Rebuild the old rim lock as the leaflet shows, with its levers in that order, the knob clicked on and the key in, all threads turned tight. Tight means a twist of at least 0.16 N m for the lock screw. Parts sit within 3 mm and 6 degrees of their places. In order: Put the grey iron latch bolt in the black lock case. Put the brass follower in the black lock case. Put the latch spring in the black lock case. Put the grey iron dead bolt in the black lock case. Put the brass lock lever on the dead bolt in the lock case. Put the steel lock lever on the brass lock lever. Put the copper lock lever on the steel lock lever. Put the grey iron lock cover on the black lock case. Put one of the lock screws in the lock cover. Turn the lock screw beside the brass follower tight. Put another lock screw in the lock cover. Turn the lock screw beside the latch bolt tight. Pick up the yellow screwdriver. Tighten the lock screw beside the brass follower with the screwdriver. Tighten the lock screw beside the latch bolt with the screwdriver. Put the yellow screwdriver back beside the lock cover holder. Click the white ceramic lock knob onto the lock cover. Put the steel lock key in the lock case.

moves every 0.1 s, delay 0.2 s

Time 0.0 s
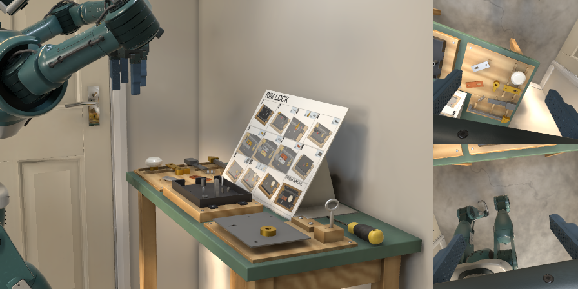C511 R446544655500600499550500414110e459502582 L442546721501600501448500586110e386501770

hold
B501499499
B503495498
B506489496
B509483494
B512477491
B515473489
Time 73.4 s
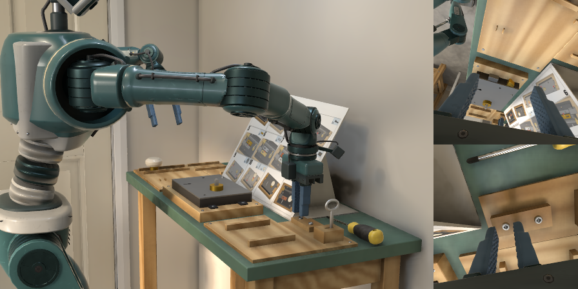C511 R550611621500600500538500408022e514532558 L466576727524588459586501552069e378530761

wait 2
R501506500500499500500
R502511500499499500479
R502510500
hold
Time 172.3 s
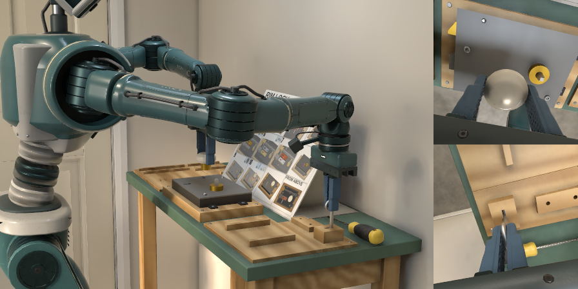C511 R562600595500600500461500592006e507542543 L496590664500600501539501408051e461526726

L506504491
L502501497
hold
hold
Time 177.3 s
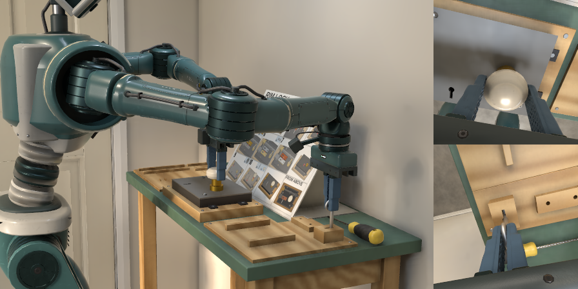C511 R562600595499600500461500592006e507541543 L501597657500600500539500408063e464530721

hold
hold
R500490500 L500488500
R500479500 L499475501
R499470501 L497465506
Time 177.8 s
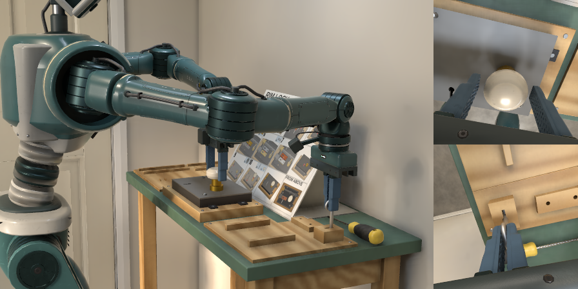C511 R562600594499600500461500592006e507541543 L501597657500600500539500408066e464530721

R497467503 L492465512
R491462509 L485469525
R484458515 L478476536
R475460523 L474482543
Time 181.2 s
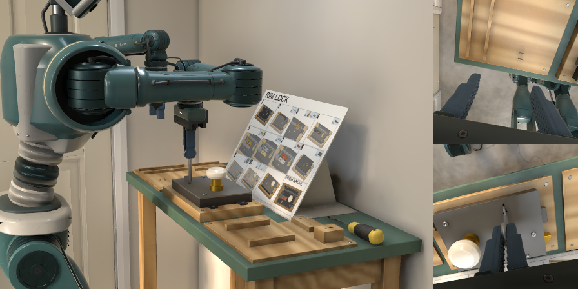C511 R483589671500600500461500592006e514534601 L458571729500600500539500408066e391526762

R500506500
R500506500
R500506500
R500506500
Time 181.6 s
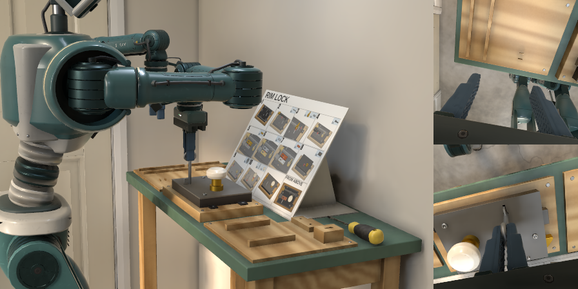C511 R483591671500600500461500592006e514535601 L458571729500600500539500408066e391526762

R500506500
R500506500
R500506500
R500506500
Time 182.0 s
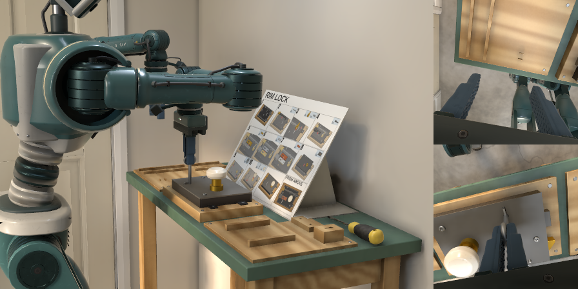C511 R483593671500600500461500592006e514536601 L458571729500600500539500408066e391526762

R500506500
R500506500
hold
hold
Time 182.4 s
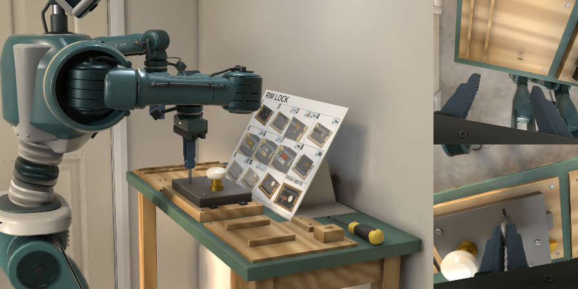C511 R483596671500600500461500592006e514538601 L458571729500600500539500408066e391526762

R500500500500500500514
R500499500
hold
hold
hold
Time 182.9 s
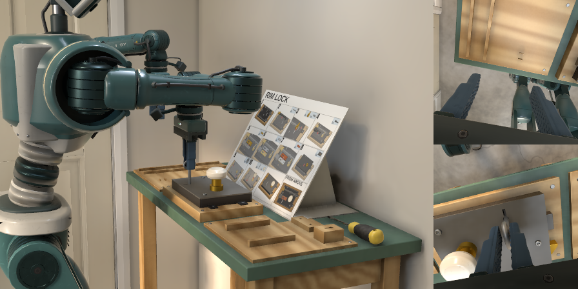C511 R483596671500600500461500592020e514538601 L458571729500600500539500408066e391526762

hold
hold
hold
R500489500
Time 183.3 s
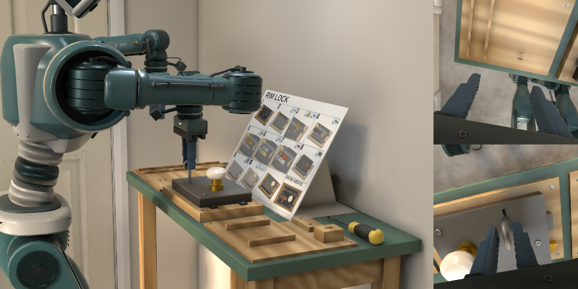C511 R483596671500600500461500592020e514538601 L458571729500600500539500408066e391526762

R500478499
R502468496
R504464491
R509465479
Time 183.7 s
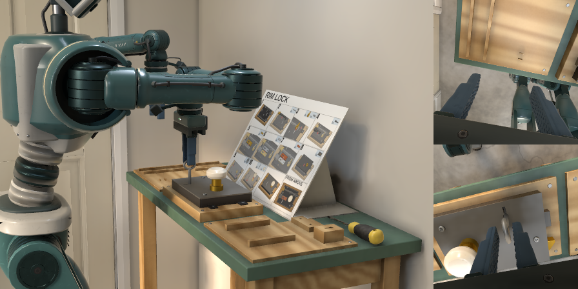C511 R483588670500600500461500592020e514534600 L458571729500600500539500408066e391526762

R513469466
R517477457
R518483454499499499500
R519487453
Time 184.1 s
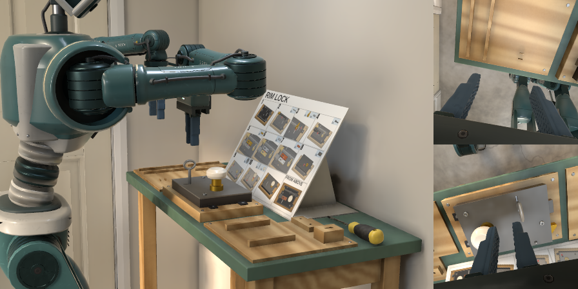C511 R487576660500600501461499592020e516527587 L458571729500600500539500408066e391526762

R519490453
R518492454
R517494457
R513496467
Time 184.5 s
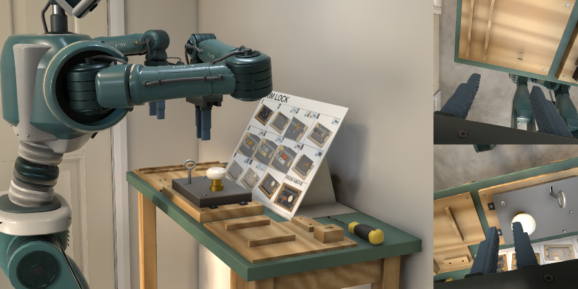C511 R495571641500600500461500592020e515527566 L458571729500600500539500408066e391526762

R509498476
R505499487
hold
hold
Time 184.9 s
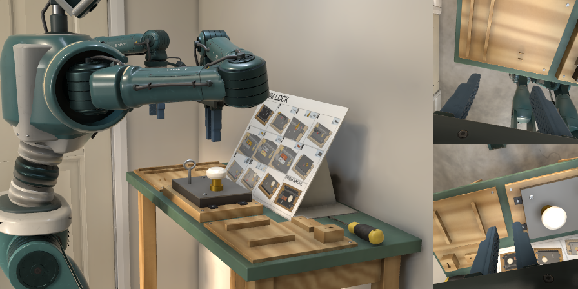C511 R500569627500600500461500592020e512527554 L458571729500600500539500408066e391526762

hold
hold
hold
hold
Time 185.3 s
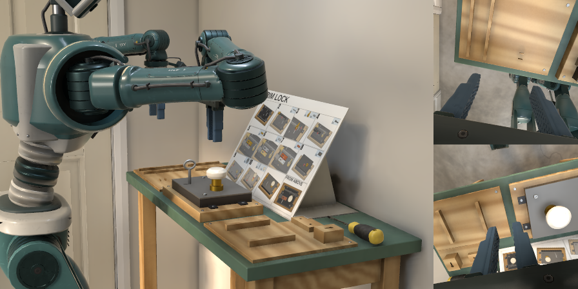C511 R500569627500600500461500592020e512527554 L458571729500600500539500408066e391526762

hold
hold
hold
hold
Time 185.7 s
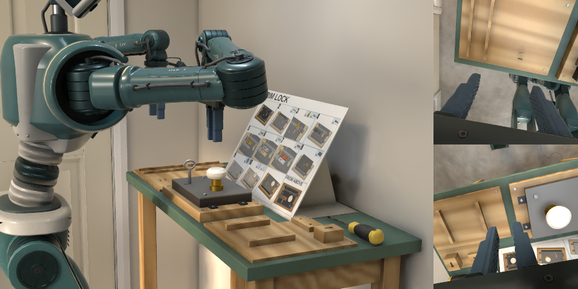C511 R500569628500600500461500592020e512527554 L458571729500600500539500408066e391526762

hold
hold
hold
hold
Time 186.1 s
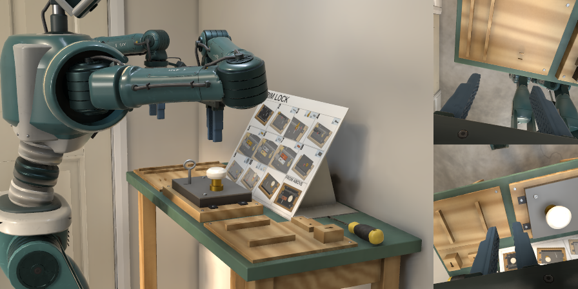C511 R500569628500600500461500592020e512527554 L458571729500600500539500408066e391526762

done
